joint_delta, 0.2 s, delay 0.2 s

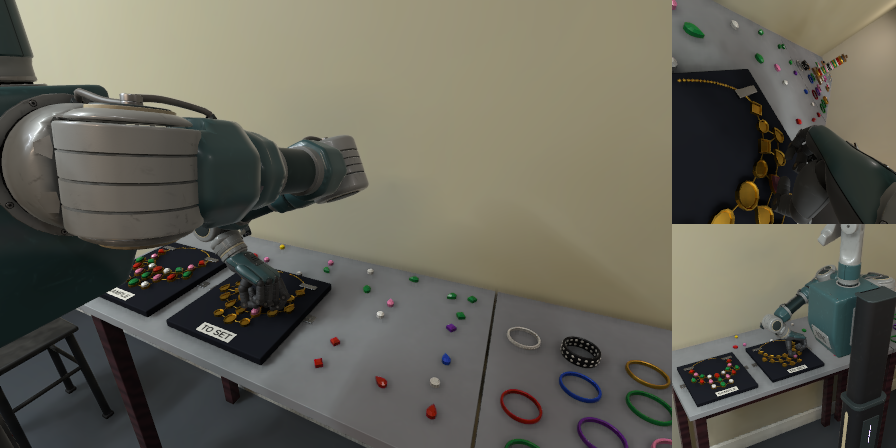R joints 79 4 -116 95 85 -107 168, 362 -5 26, -28 -12 -95, 23 -97 6, 13, tips 15 28 103, 18 68 108, 6 43 74, -10 40 66, -21 39 59. Torso joints 721. Base. Camera -107 -435 491, 82 43 -39, 45 -89 -3

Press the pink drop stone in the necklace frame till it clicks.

R532532488564500501506509t506491507i499501500m500500500r500500500l500500500 B500500499
